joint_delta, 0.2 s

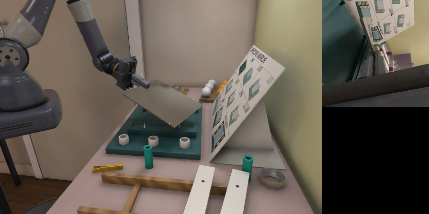R joints -5 46 118 71 -64 74, 471 -154 157, 47 -81 -34, 16 -30 94, 4. Torso joints 535. Base. Camera 215 -869 375, 37 85 -37, 91 -42 -5

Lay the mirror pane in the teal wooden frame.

R497504499499489503496 B484452567
